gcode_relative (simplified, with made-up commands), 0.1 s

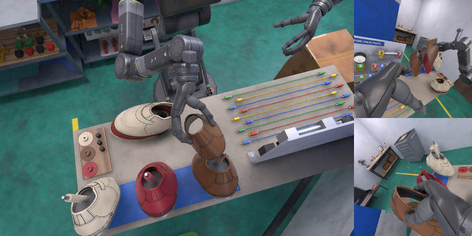R 642 -200 432, 84 36 -42, 25 -92 -29, 64, tips 15 11 125, 21 88 125, 4 92 125, -12 98 123, -28 102 104. L 392 218 378, -19 -83 -53, -96 26 -7, 96, tips 16 12 123, 21 -102 125, 3 -106 126, -13 -107 122, -27 -102 104. Base. Camera 808 -312 993, -37 10 -92, 33 94 -2

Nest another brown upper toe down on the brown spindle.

T1 G91 G1 X15.3 Y9.7 Z-10.5 A-3.2 B0.5 C-3.7 S47.5
T1 M100 (little) 0.0 -1.1 0.3
